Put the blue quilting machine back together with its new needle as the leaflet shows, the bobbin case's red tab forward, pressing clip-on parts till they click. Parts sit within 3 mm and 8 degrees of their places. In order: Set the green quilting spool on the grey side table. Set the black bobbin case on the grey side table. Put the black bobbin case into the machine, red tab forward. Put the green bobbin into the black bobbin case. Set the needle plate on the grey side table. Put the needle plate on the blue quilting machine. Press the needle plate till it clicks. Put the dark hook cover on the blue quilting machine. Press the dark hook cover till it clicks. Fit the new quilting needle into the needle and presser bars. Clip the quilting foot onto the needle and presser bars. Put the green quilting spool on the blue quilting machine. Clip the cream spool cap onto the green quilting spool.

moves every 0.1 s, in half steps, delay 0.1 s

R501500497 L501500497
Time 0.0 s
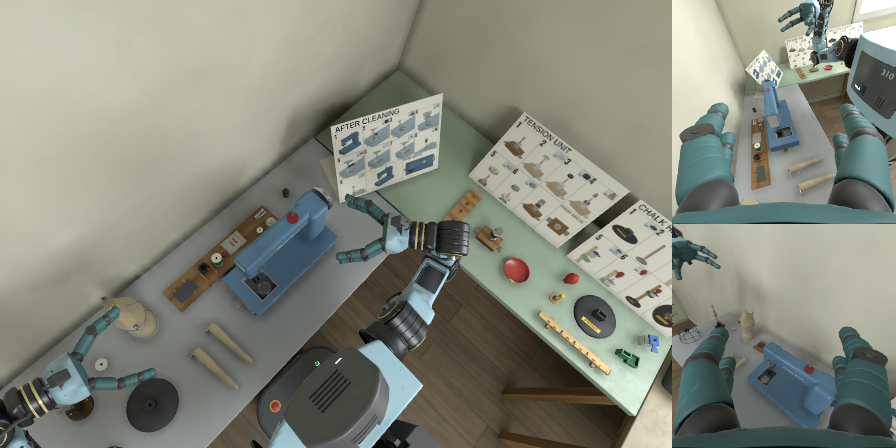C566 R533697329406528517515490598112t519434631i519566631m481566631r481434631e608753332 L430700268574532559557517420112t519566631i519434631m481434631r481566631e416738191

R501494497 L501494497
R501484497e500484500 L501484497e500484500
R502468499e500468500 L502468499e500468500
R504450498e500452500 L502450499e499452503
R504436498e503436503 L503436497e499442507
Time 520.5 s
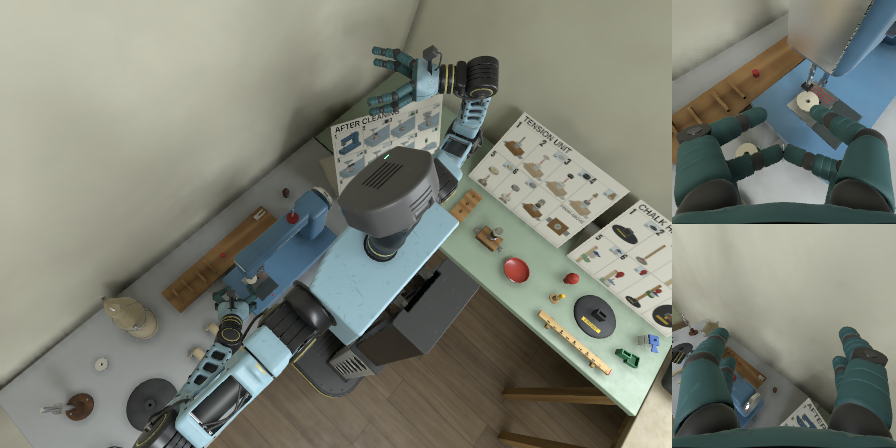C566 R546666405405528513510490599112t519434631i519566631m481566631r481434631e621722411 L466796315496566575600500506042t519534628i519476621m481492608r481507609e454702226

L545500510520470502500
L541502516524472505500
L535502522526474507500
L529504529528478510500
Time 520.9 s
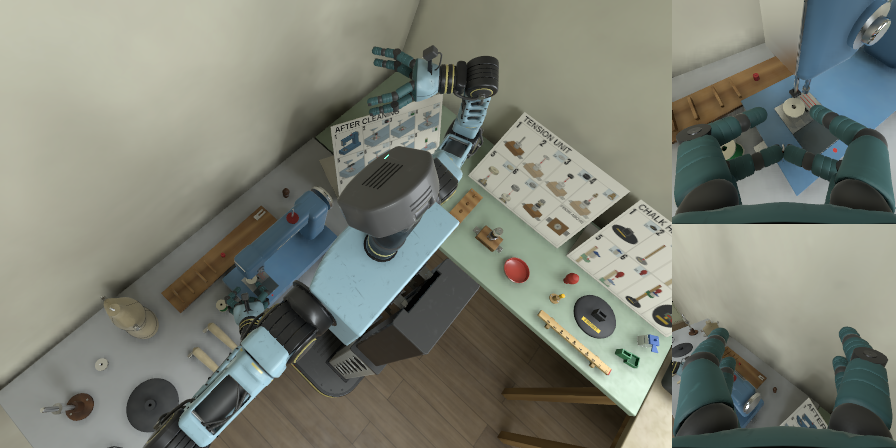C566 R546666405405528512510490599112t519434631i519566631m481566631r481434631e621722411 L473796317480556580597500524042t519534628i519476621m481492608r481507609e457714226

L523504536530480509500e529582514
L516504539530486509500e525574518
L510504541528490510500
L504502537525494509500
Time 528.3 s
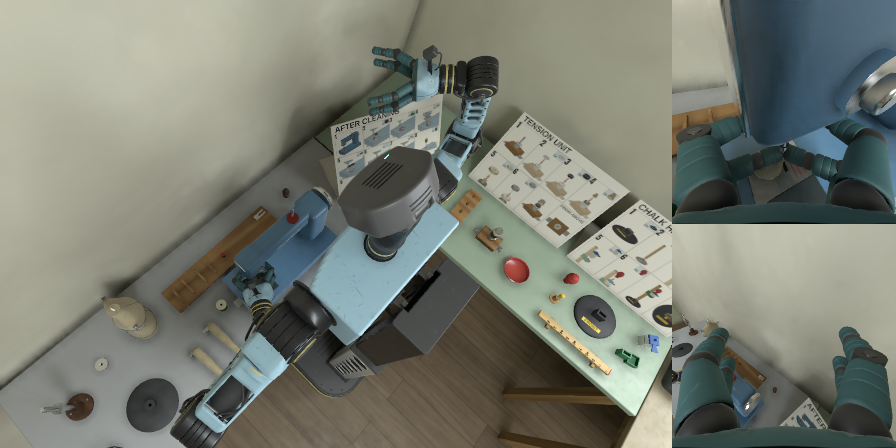C566 R546666405405528513510490599112t519434631i519566631m481566631r481434631e621722411 L474796335473533591594489532042t519534628i519476621m481492608r481507609e461731232

L502500499497500510500
L502500499496500510500
L502498499496500510500
L501498497497500510500
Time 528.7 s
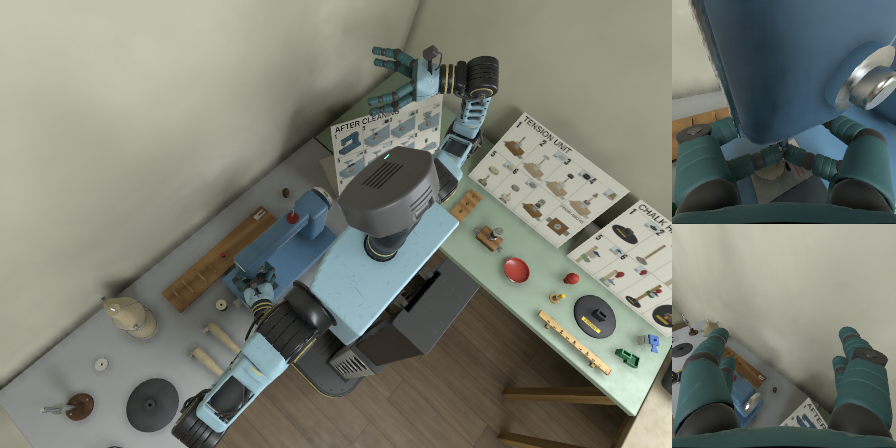C566 R546666405405528513510490599112t519434631i519566631m481566631r481434631e621722411 L474796335472533590595494532042t519534628i519476621m481492608r481507609e461731232

L501498497499500509500
L501500497499500507500
hold
hold
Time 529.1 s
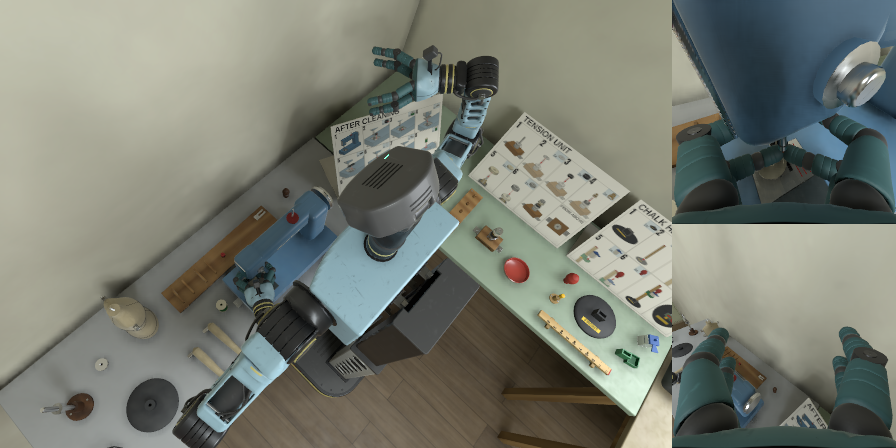C566 R546666405405528513510490599112t519434631i519566631m481566631r481434631e621722411 L474796335470532590595499532042t519534628i519476621m481492608r481507609e462732232

hold
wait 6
L500500500
hold
hold
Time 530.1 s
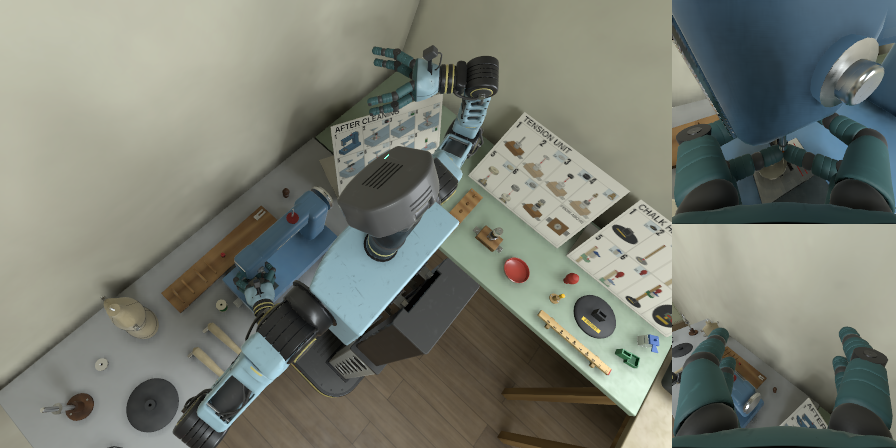C566 R546666405405528513510490599112t519434631i519566631m481566631r481434631e621722411 L474796334470533590595500532042t519534628i519476621m481492608r481507609e462732232

L499500498
hold
hold
hold
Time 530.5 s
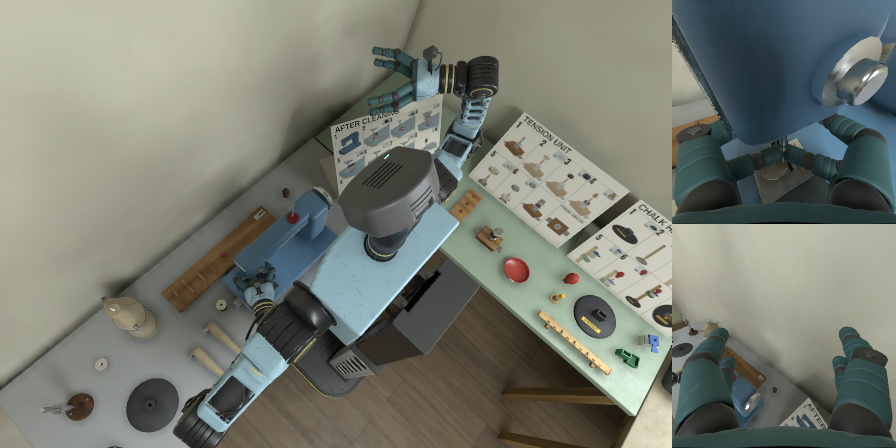C566 R546666405405528513510490599112t519434631i519566631m481566631r481434631e621722411 L474796335470533590595500532042t519534628i519476621m481492608r481507609e462732232

hold
hold
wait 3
Lt500504497i500492497m500499501r500500501
Lt500495485i500498489
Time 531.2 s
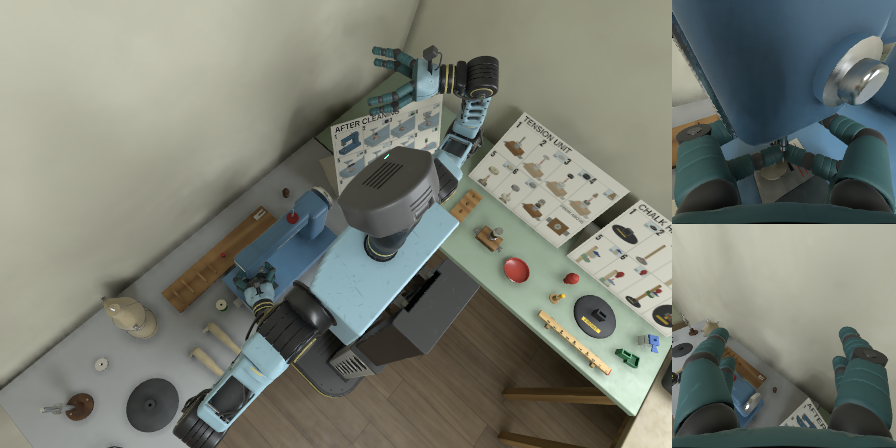C566 R546666405405528513510490599112t519434631i519566631m481566631r481434631e621722411 L474796335470533590595500532042t519534628i519476621m481492608r481507609e462732232

Lt500493484
Lt500492487i500504491
Lt500493493i500505496
Lt500502502i500500501m500503499r500497498
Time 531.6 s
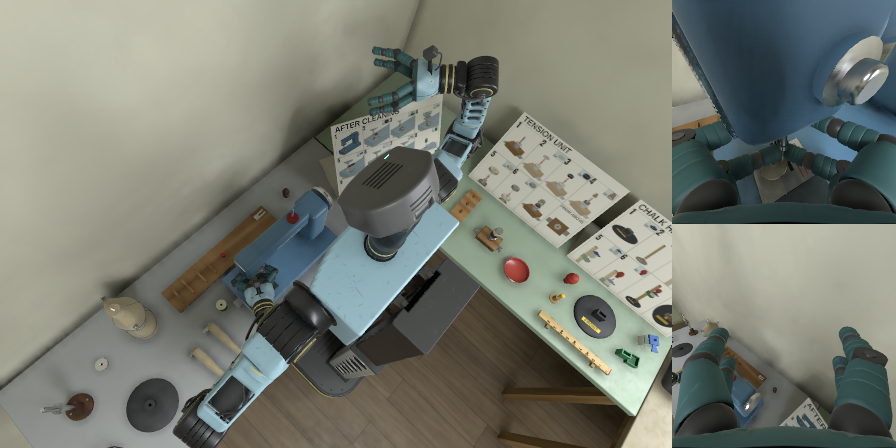C566 R546666405405528513510490599112t519434631i519566631m481566631r481434631e621722411 L474796335470533590595500532037t519528612i519474611m481491609r481507610e462732232

Lt500496498i500502499m500485499r500515499
Lm500483499r500517499
Lm500485499r500515499
Lm500494500
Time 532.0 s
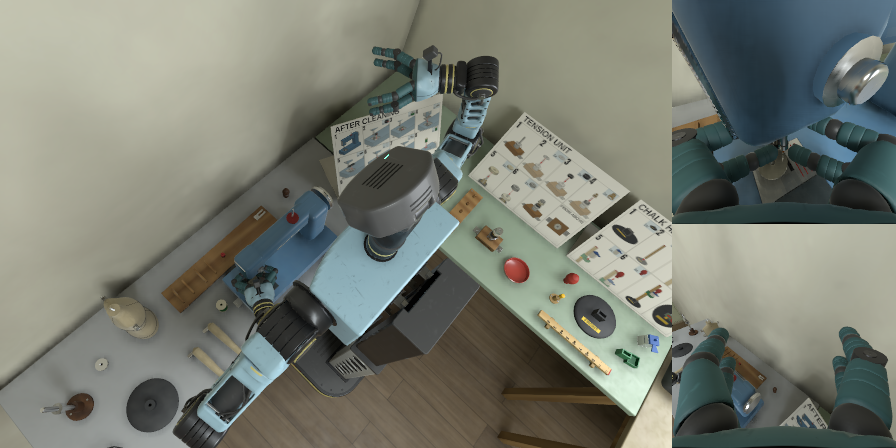C566 R546666405405528513510490599112t519434631i519566631m481566631r481434631e621722411 L474796335470533590595500532030t519523610i519477610m481480609r481519609e462732232

Lm500500501r500502500
Lm500502500
hold
Lm500501500
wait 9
L501500493498498501500
L501500487497496499500
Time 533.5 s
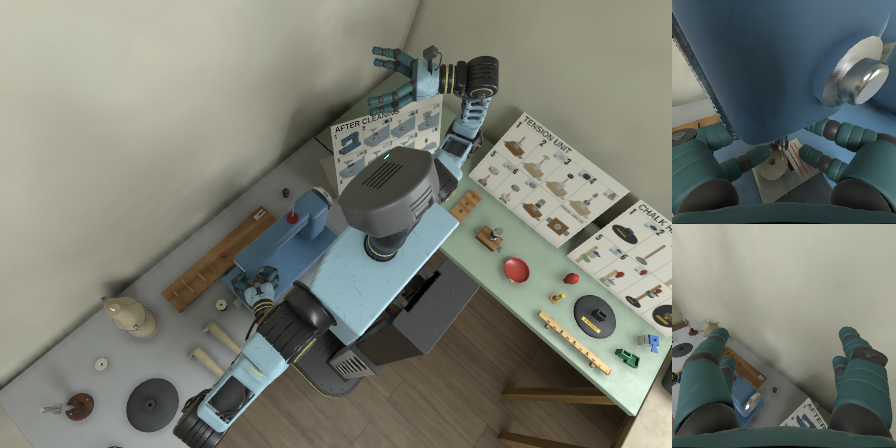C566 R546666405405528513510490599112t519434631i519566631m481566631r481434631e621722411 L474796335470533590595500532029t519522609i519477609m481478609r481523609e462732232

L501500480495494498500
L502500478495494498500
L502500478495494498500
L502500478495494498500
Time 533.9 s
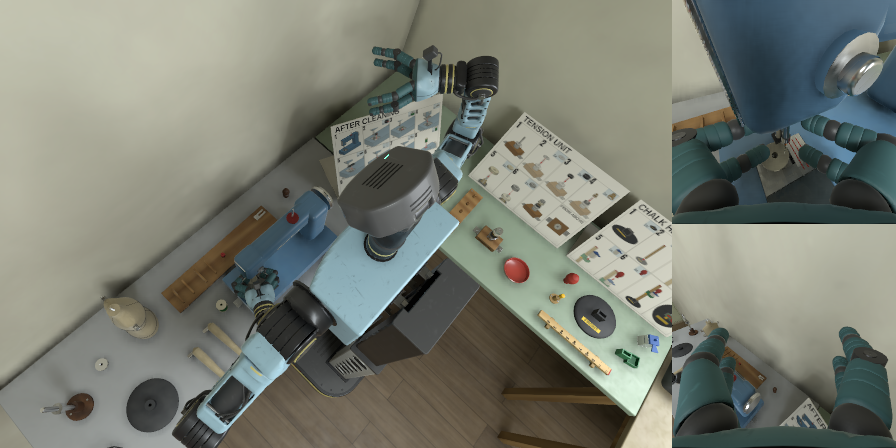C566 R546666405405528513510490599112t519434631i519566631m481566631r481434631e621722411 L474796332468535588594500534029t519522609i519477609m481478609r481523609e462731231

hold
hold
L500498496
hold
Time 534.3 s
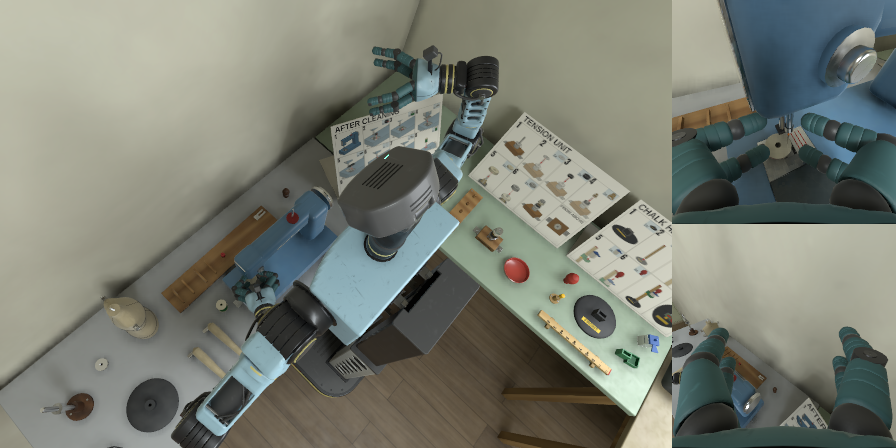C566 R546666405405528513510490599112t519434631i519566631m481566631r481434631e621722411 L474797329466537586593500536029t519522609i519477609m481478609r481523609e462730230

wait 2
Lt500501503i500499503m500498503r500501503
Lt500511513i500490513m500489513r500510513
Lt500525520i500474521m500473521r500526521
Lt500539518i500464519m500464519r500536519
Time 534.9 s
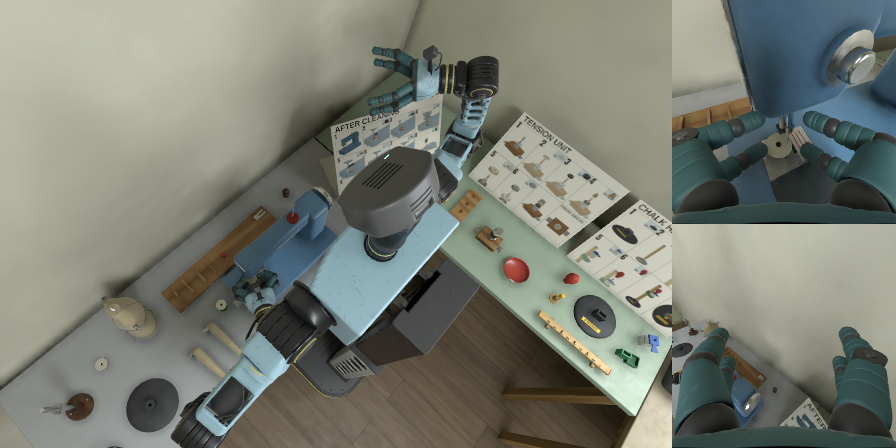C566 R546666405405528513510490599112t519434631i519566631m481566631r481434631e621722411 L474796329466537586593500537039t519528617i519473616m481473616r481527616e462729230

Lt500532510i500467511m500467511r500533511
Li500481504m500481504r500519504
hold
Lt500502499i500495499m500495499r500505499
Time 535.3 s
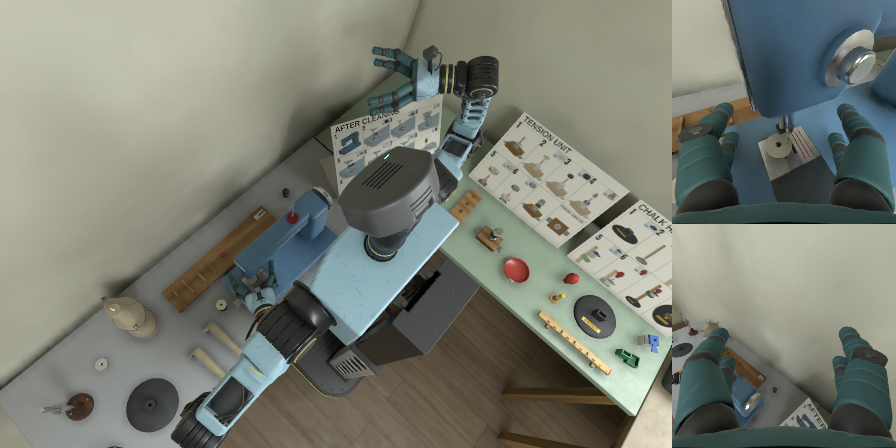C566 R546666405405528513510490599112t519434631i519566631m481566631r481434631e621722411 L474796329466537586593500537112t519565631i519437632m481437632r481563632e462729230

Lr500504499
Lt500489499i500510499m500510499r500490499
Lt500488500
Lt500488500i500511500m500512500r500489500
Lt500488500i500511500m500511500r500489500
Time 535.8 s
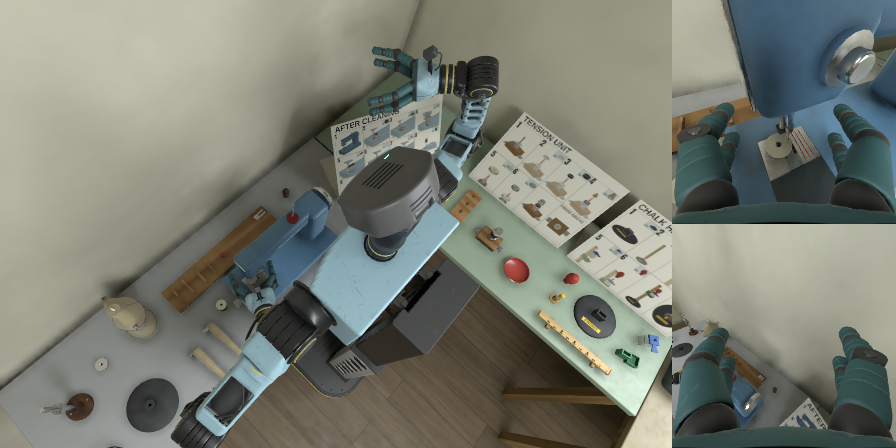C566 R546666405405528513510490599112t519434631i519566631m481566631r481434631e621722411 L474796329466537586593500537098t519557631i519443632m481443631r481557631e462729230

Lt500488500i500511500m500512500r500488500
Lt500488500i500511500m500511500r500489500
Lt500488500i500511500m500511500r500489500
Lt500488500i500511500m500511500r500489500
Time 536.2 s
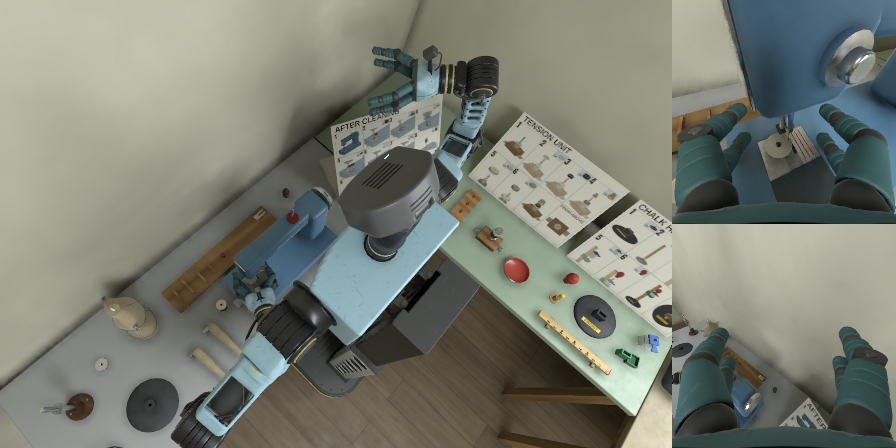C566 R546666405405528513510490599112t519434631i519566631m481566631r481434631e621722411 L474796329466537586593500537072t519543631i519455631m481455631r481545631e462729230

Lt500495500i500511500m500511500r500488500
Lt500495500i500505500m500505500r500495500
Lt500497500i500505500m500505500r500495500
Lt500496499i500505499m500505499r500495499
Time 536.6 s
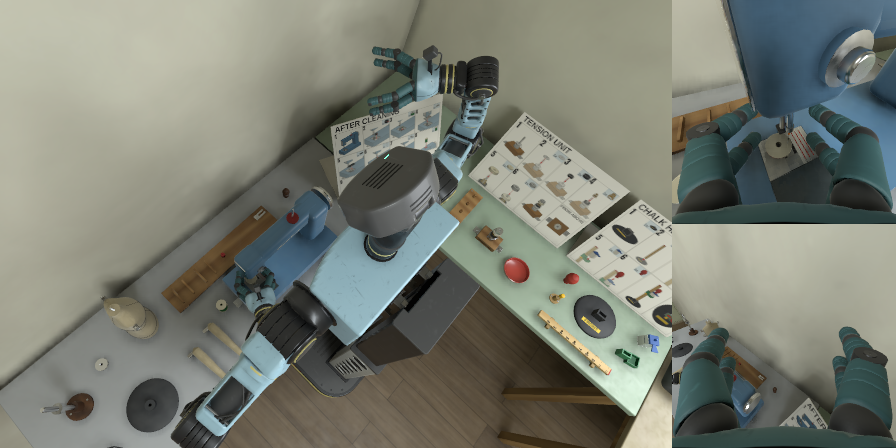C566 R546666405405528513510490599112t519434631i519566631m481566631r481434631e621722411 L474796329466537586593500537051t519533631i519466631m481466631r481533631e462729230

Lt500487497i500521495m500521495r500479495
Lt500495500i500508499m500508499r500492499
Lt500502501i500498501m500498501r500502501
Lm500491502r500509502
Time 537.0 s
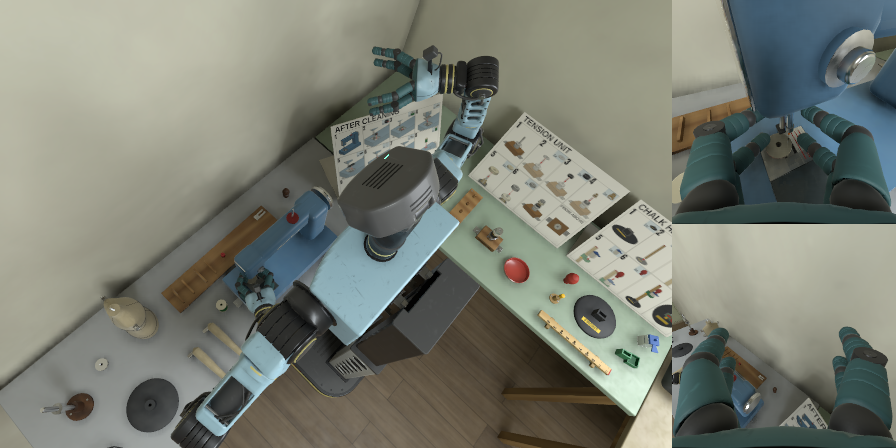C566 R546666405405528513510490599112t519434631i519566631m481566631r481434631e621722411 L474796329466537586593500537029t519523629i519479629m481479629r481521629e462729230

Li500493501
hold
hold
hold
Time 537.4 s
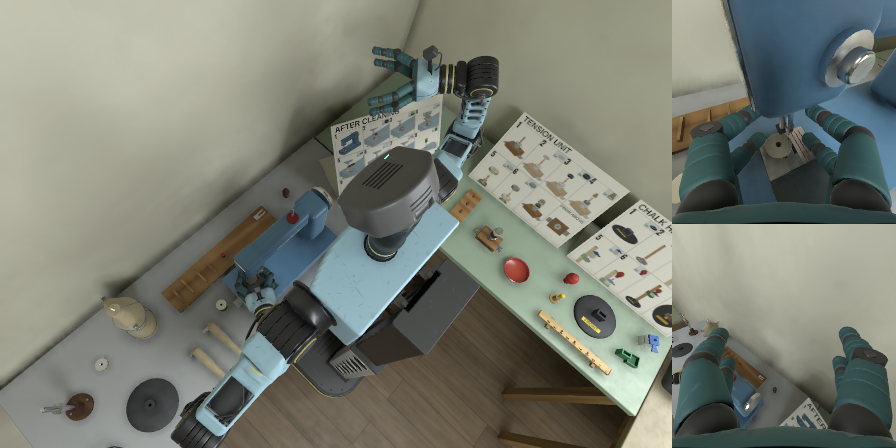C566 R546666405405528513510490599112t519434631i519566631m481566631r481434631e621722411 L474796329466537586593500537044t519530631i519470631m481470631r481530631e462729230

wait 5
L497502499498498501500
L495504498496498500500
L494506496495498498500
L494506496495500498500
L494508496
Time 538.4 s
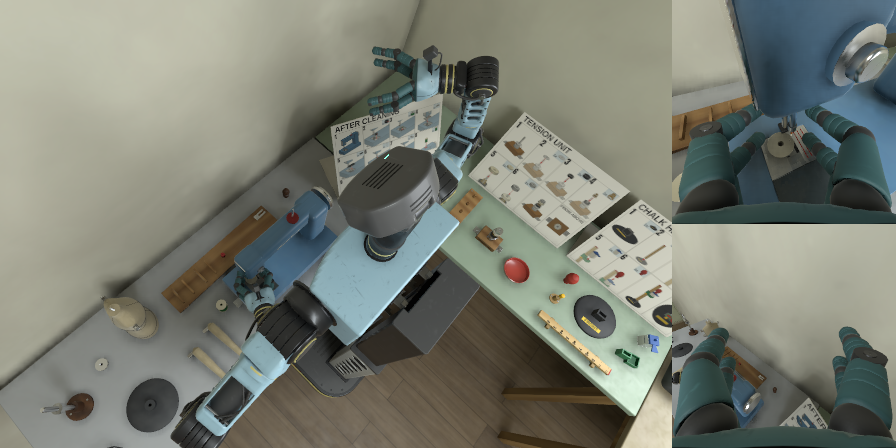C566 R546666405405528513510490599112t519434631i519566631m481566631r481434631e621722411 L473797329466539585593500537044t519530631i519470631m481470631r481530631e462729230

L497510497497500499500
L497512497
L499512498
L499512498
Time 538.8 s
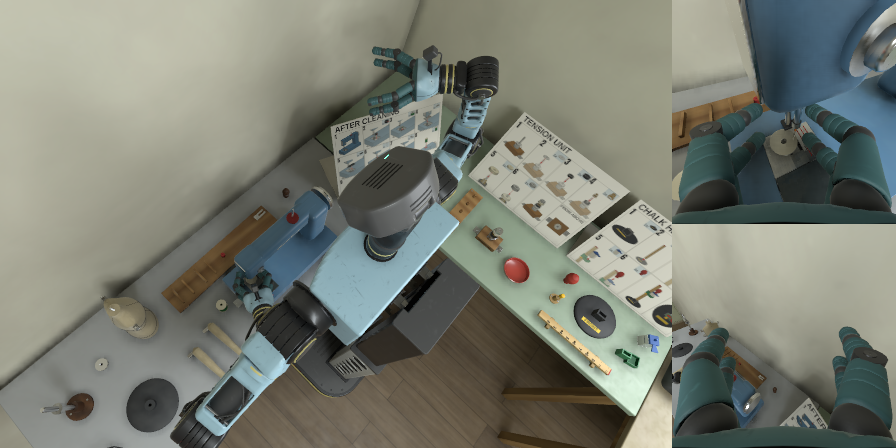C566 R546666405405528513510490599112t519434631i519566631m481566631r481434631e621722411 L473799329466541585593500537044t519530631i519470631m481470631r481530631e462729230

L502510499
L501508497
hold
hold
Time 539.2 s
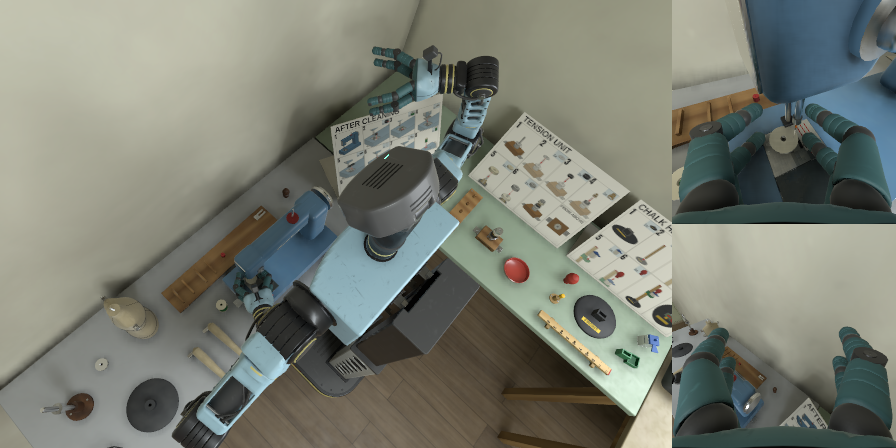C566 R546666405405528513510490599112t519434631i519566631m481566631r481434631e621722411 L473801329466541585593500537044t519530631i519470631m481470631r481530631e462730230

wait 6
Lt500495500i500505500m500505500r500495500
hold
Lt500495500i500505500m500505500r500495500
Lt500496500i500505500m500504500r500496500
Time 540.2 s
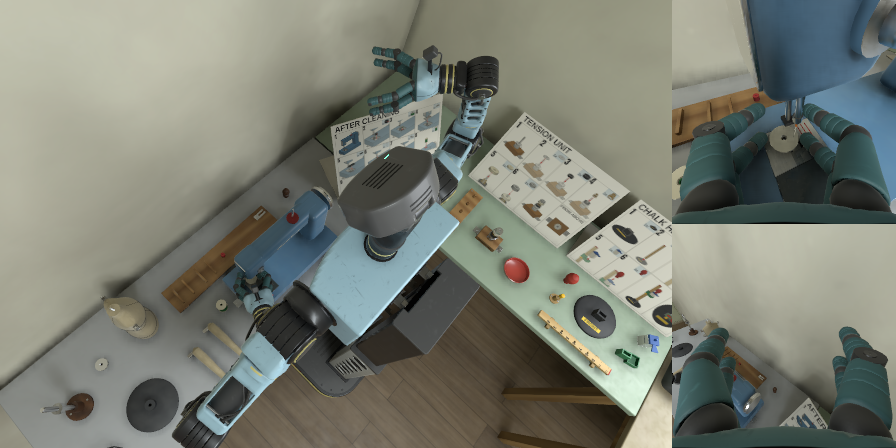C566 R546666405405528513510490599112t519434631i519566631m481566631r481434631e621722411 L473801329466541585593500537036t519526631i519473631m481474631r481526631e462730230

Lt500496499i500505499m500505499r500495499
Lt500498500i500502500m500502500r500498500
Lt500498499i500503499m500504499r500496499
Lt500501500i500500501m500501500r500499500
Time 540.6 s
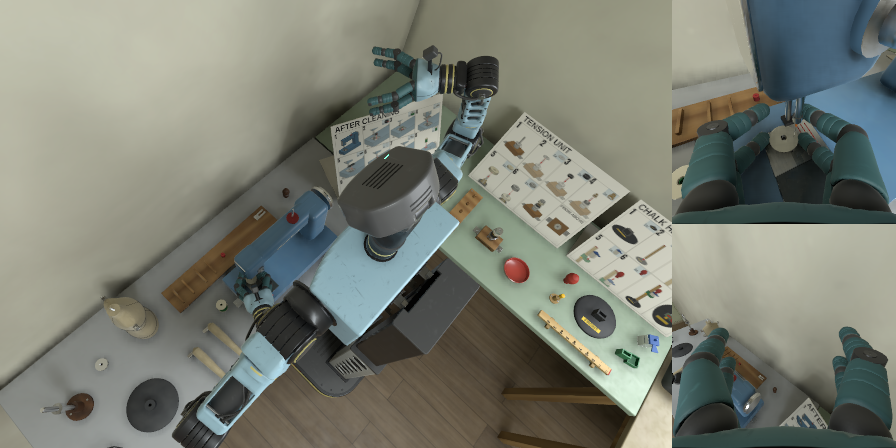C566 R546666405405528513510490599112t519434631i519566631m481566631r481434631e621722411 L473801329466541585593500537028t519522631i519478631m481476631r481524631e462730230

Lm500502500r500498500
Lt500501501
hold
hold
Lm500503500r500497500
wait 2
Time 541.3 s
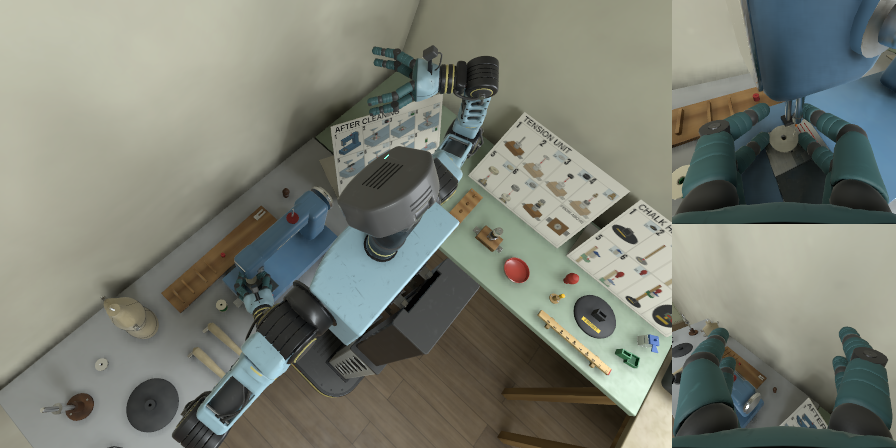C566 R546666405405528513510490599112t519434631i519566631m481566631r481434631e621722411 L473801329466541585593500537029t519523631i519477632m481476631r481524631e462730230

Lm500503499r500497499
hold
Lm500504499r500496499
hold
Lr500496499
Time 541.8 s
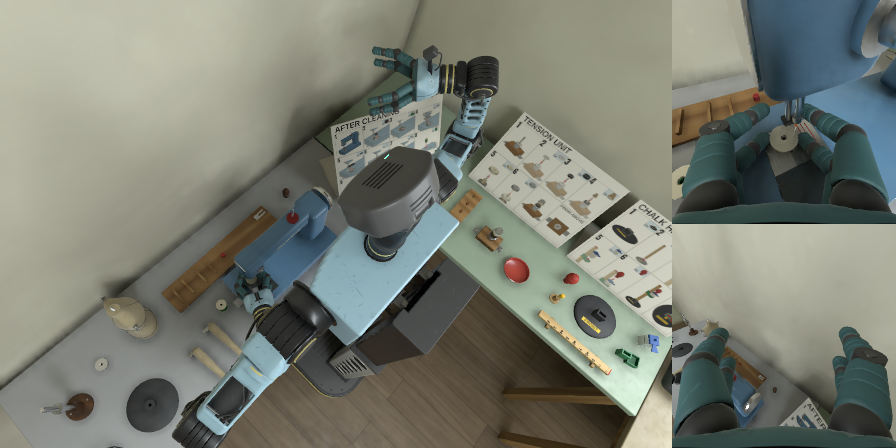C566 R546666405405528513510490599112t519434631i519566631m481566631r481434631e621722411 L473801329466541585593500537029t519523631i519477632m481477631r481523631e462730230

Lm500504499
L502498499
L502496499
L503496501
Lr500495499
L502498499m500504499
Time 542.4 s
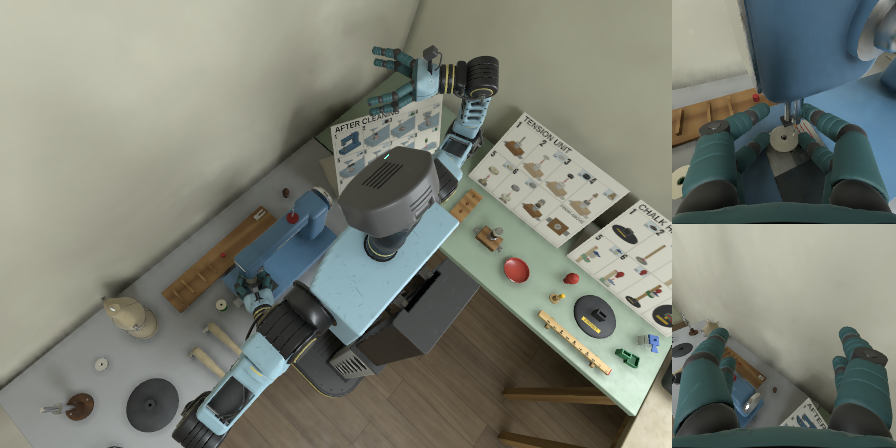C566 R546666405405528513510490599112t519434631i519566631m481566631r481434631e621722411 L473800329466541585593500537029t519523631i519477632m481477631r481523631e462730230

Lr500495499
Lm500505499r500495498
hold
hold
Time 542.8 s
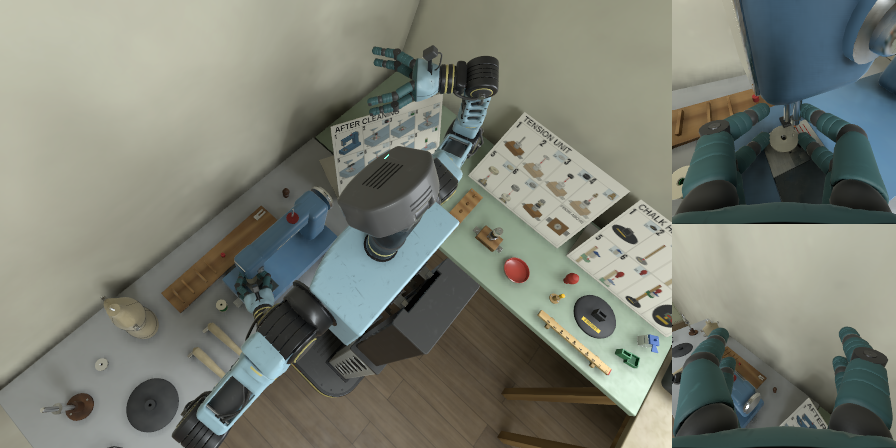C566 R546666405405528513510490599112t519434631i519566631m481566631r481434631e621722411 L473800329466541585593500537029t519523631i519477632m481477631r481523631e462730230

hold
hold
Lr500495499
hold
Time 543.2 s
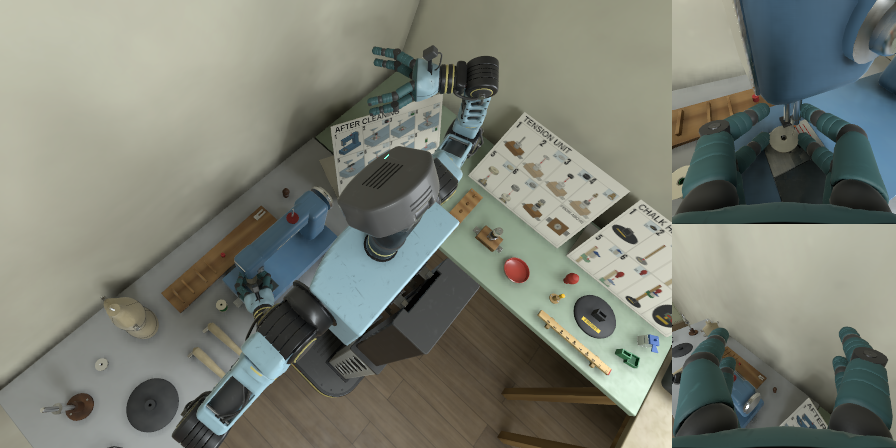C566 R546666405405528513510490599112t519434631i519566631m481566631r481434631e621722411 L473800329466541585593500537029t519523631i519477632m481477631r481523631e462730230

hold
Lm500505499r500494499
Lm500506498
hold
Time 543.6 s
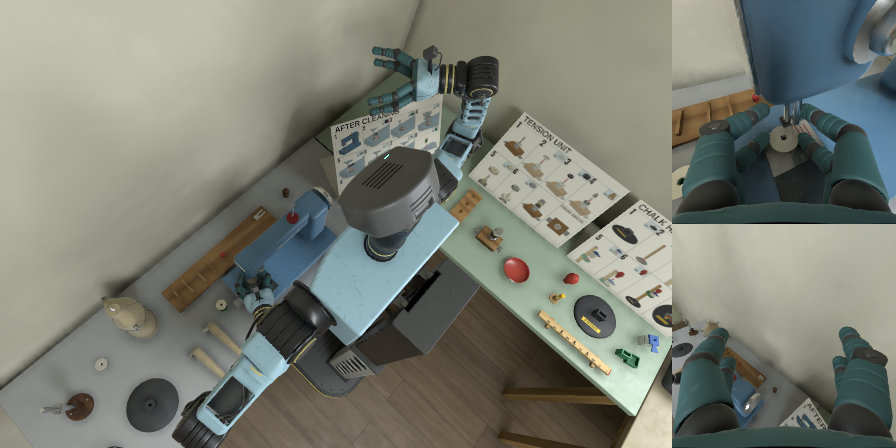C566 R546666405405528513510490599112t519434631i519566631m481566631r481434631e621722411 L473800329466541585593500537029t519523631i519477632m481477631r481523631e462730230

hold
hold
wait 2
L502498499
hold
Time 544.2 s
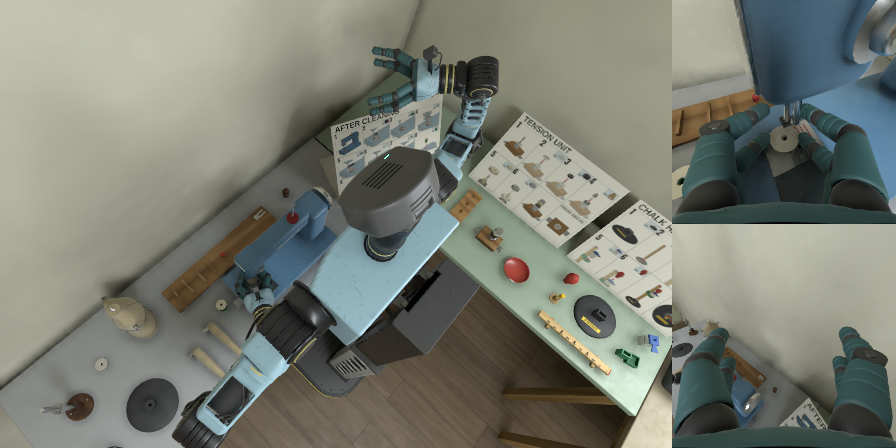C566 R546666405405528513510490599112t519434631i519566631m481566631r481434631e621722411 L473800329466541585593500537029t519523631i519477632m481477631r481523631e462730230

L502496499r500493499
hold
hold
Lr500493498
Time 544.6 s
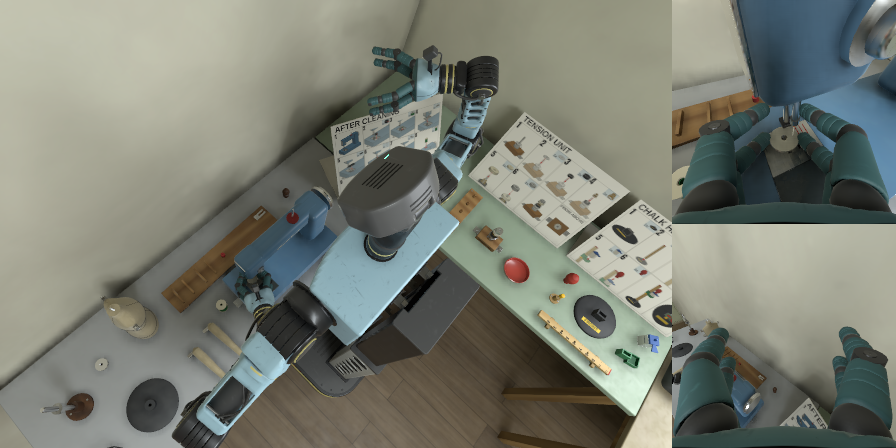C566 R546666405405528513510490599112t519434631i519566631m481566631r481434631e621722411 L473800329466541585593500537029t519523631i519477632m481477631r481523632e462730230

hold
hold
hold
hold
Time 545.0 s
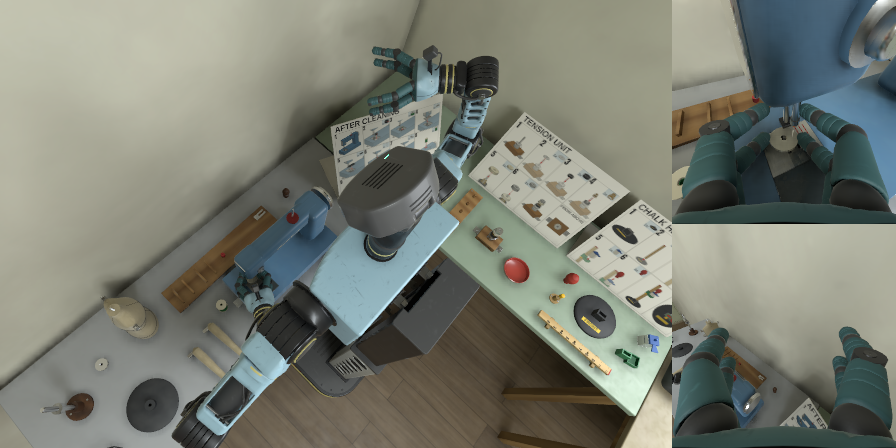C566 R546666405405528513510490599112t519434631i519566631m481566631r481434631e621722411 L473800329466541585593500537029t519523631i519477632m481477631r481523631e462730230

Lm500506500
hold
hold
Lm500507499r500493498
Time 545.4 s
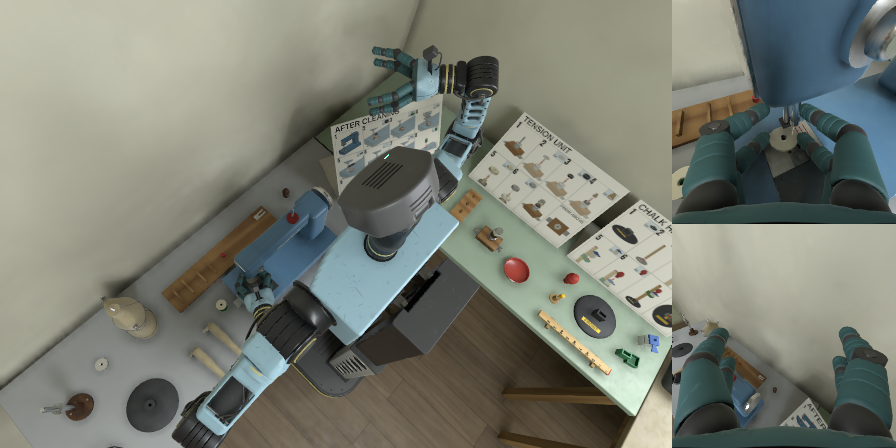C566 R546666405405528513510490599112t519434631i519566631m481566631r481434631e621722411 L473800329466541585593500537029t519523631i519477632m481477632r481523631e462730230

Lm500507498
hold
L499500498
L499502498
Lm500507498
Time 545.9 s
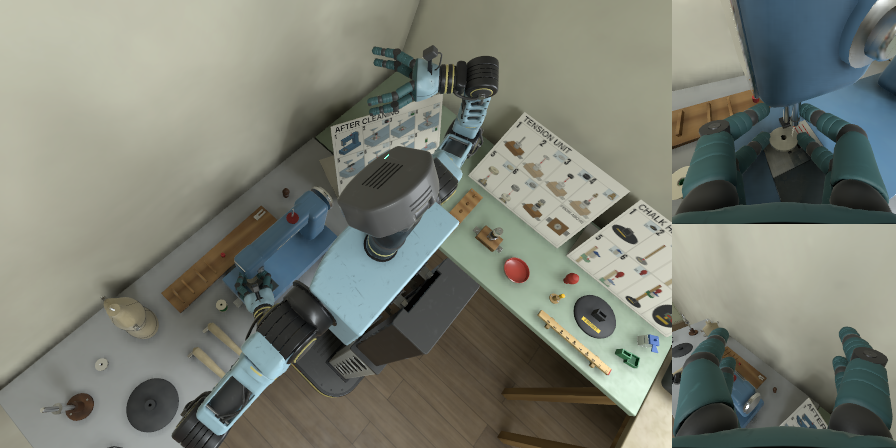C566 R546666405405528513510490599112t519434631i519566631m481566631r481434631e621722411 L473800329466541585593500537029t519523631i519477632m481477632r481523631e462730230

Lm500507497r500493497
hold
hold
Lr500493498
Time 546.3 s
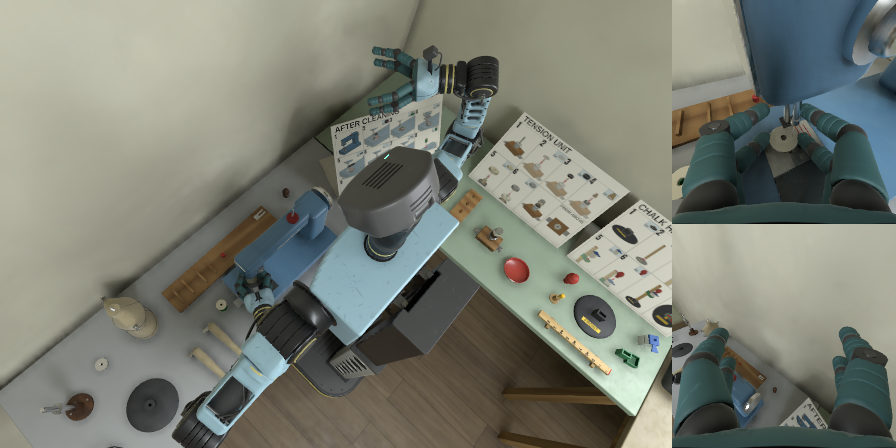C566 R546666405405528513510490599112t519434631i519566631m481566631r481434631e621722411 L473800329466541585593500537029t519523631i519477632m481477631r481523631e462730230

hold
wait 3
Lr500493499
hold
hold
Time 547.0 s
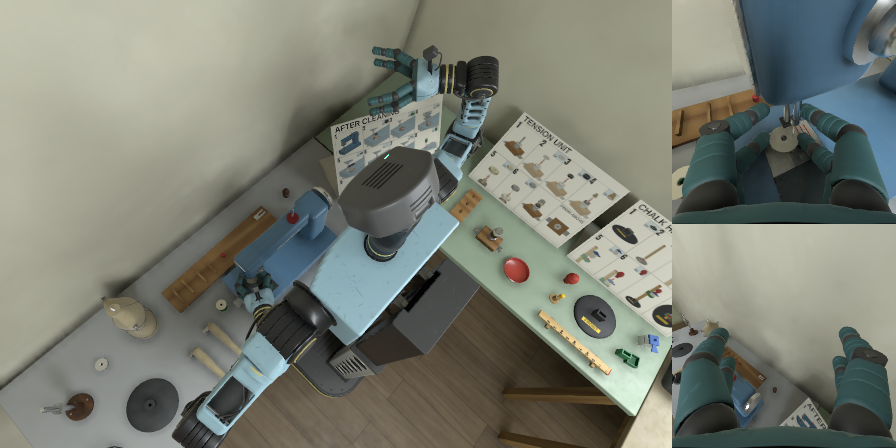C566 R546666405405528513510490599112t519434631i519566631m481566631r481434631e621722411 L473800329466541585593500537029t519523631i519477632m481477631r481523631e462730230

Lm500507499
L500500500
L501500502
hold
